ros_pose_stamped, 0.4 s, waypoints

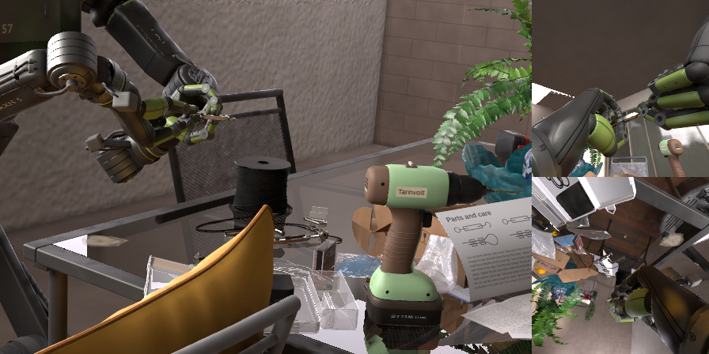R 548 -57 242, 25 96 9, -22 15 -96, 0, tips 14 41 124, 25 51 126, 5 49 125, -10 42 56, -22 41 51. L 557 8 234, 100 6 0, 2 -29 -96, 0, tips 18 -36 106, 20 -52 108, 6 -45 62, -10 -43 56, -22 -41 51. Camera 1436 -1062 481, -57 78 -24, 80 60 7
right_pose: {position: {x: 0.5479, y: -0.0566, z: 0.2418}, orientation: {x: -0.653, y: 0.169, z: 0.003, w: 0.738}}
right_gripper: {position: 0.0000}
right_thumb: {thumb_x: 0.0142, thumb_y: 0.0414, thumb_z: 0.1242}
right_index: {index_x: 0.0247, index_y: 0.0511, index_z: 0.1260}
right_middle: {middle_x: 0.0054, middle_y: 0.0491, middle_z: 0.1253}
right_ring: {ring_x: -0.0104, ring_y: 0.0425, ring_z: 0.0561}
right_little: {little_x: -0.0219, little_y: 0.0415, little_z: 0.0512}
left_pose: {position: {x: 0.5571, y: 0.0083, z: 0.2340}, orientation: {x: -0.581, y: 0.405, z: -0.554, w: 0.438}}
left_gripper: {position: 0.0000}
left_thumb: {thumb_x: 0.0177, thumb_y: -0.0356, thumb_z: 0.1063}
left_index: {index_x: 0.0202, index_y: -0.0523, index_z: 0.1083}
left_middle: {middle_x: 0.0064, middle_y: -0.0453, middle_z: 0.0623}
left_ring: {ring_x: -0.0103, ring_y: -0.0431, ring_z: 0.0556}
left_little: {little_x: -0.0219, little_y: -0.0415, little_z: 0.0509}

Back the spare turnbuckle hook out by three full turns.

right_pose: {position: {x: 0.5478, y: -0.0574, z: 0.2415}, orientation: {x: -0.652, y: 0.169, z: 0.003, w: 0.739}}
right_gripper: {position: 0.0225}
right_thumb: {thumb_x: 0.0147, thumb_y: 0.0241, thumb_z: 0.1235}
right_index: {index_x: 0.0252, index_y: 0.0691, index_z: 0.1249}
right_middle: {middle_x: 0.0054, middle_y: 0.0647, middle_z: 0.1250}
right_ring: {ring_x: -0.0094, ring_y: 0.0395, ring_z: 0.0591}
right_little: {little_x: -0.0219, little_y: 0.0405, little_z: 0.0552}
left_pose: {position: {x: 0.5571, y: 0.0087, z: 0.2345}, orientation: {x: -0.581, y: 0.404, z: -0.556, w: 0.436}}
left_gripper: {position: 0.0003}
left_thumb: {thumb_x: 0.0192, thumb_y: -0.0473, thumb_z: 0.0997}
left_index: {index_x: 0.0219, index_y: -0.0407, index_z: 0.1002}
left_middle: {middle_x: 0.0064, middle_y: -0.0454, middle_z: 0.0623}
left_ring: {ring_x: -0.0106, ring_y: -0.0435, ring_z: 0.0554}
left_little: {little_x: -0.0214, little_y: -0.0411, little_z: 0.0513}
